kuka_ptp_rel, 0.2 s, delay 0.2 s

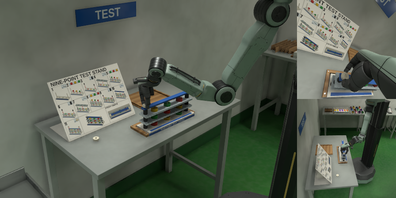R joints -34 22 100 -41 -112 66, 584 194 156, 0 0 -100, 63 -77 0, 12, tips 14 35 148, 22 76 151, 8 54 76, -13 51 68. Torso joints 706. Base. Camera 25 1521 863, 34 -84 -43, -93 -38 0

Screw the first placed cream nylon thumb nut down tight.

GRIP(20.9)
SET_thumb({thumb_x 2.3, thumb_y -6.5, thumb_z -0.9})
SET_index({index_x -1.1, index_y 8.3, index_z -0.6})
SET_middle({middle_x 0.0, middle_y -0.2, middle_z 3.4})
SET_ring({ring_x 0.0, ring_y -0.2, ring_z 2.5})
